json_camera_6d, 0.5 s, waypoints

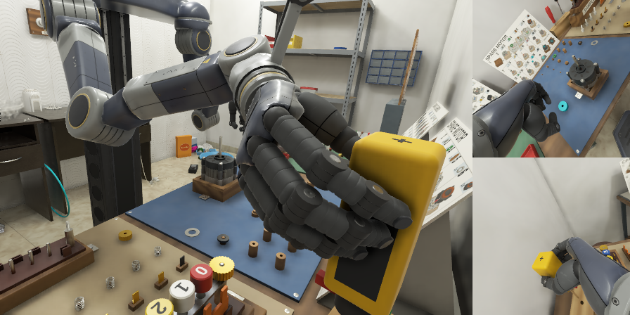R 92 24 164, 68 59 -42, -64 21 -74, 36, tips 15 21 124, 20 71 125, 4 71 125, -12 71 122, -28 68 110. L 8 -82 847, -7 95 32, -53 -30 79, 9, tips 17 -30 106, 18 -65 108, 6 -43 74, -10 -40 66, -21 -39 59. Base. Camera 332, 6 -95 -32
{"right": {"position": [0.092, 0.024, 0.164], "rotation": [0.353, -0.778, -0.520, -0.639, 0.205, -0.741], "gripper": 0.036, "thumb": [0.015, 0.021, 0.124], "index": [0.020, 0.071, 0.125], "middle": [0.004, 0.071, 0.125], "ring": [-0.012, 0.071, 0.122], "little": [-0.028, 0.068, 0.110]}, "left": {"position": [0.008, -0.082, 0.847], "rotation": [-0.843, 0.118, -0.524, -0.534, -0.303, 0.790], "gripper": 0.009, "thumb": [0.017, -0.030, 0.106], "index": [0.018, -0.065, 0.108], "middle": [0.006, -0.043, 0.074], "ring": [-0.010, -0.040, 0.066], "little": [-0.021, -0.039, 0.059]}, "base": [0.000, 0.000, 0.000]}

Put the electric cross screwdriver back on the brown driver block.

{"right": {"position": [0.091, 0.038, 0.168], "rotation": [0.357, -0.780, -0.515, -0.628, 0.208, -0.750], "gripper": 0.021, "thumb": [0.017, 0.060, 0.109], "index": [0.020, 0.049, 0.119], "middle": [0.004, 0.060, 0.121], "ring": [-0.011, 0.066, 0.120], "little": [-0.027, 0.068, 0.109]}, "left": {"position": [0.007, -0.083, 0.849], "rotation": [-0.843, 0.118, -0.525, -0.534, -0.302, 0.790], "gripper": 0.010, "thumb": [0.017, -0.030, 0.106], "index": [0.018, -0.064, 0.108], "middle": [0.006, -0.044, 0.074], "ring": [-0.010, -0.040, 0.065], "little": [-0.022, -0.039, 0.059]}, "base": [0.001, 0.001, 0.000]}
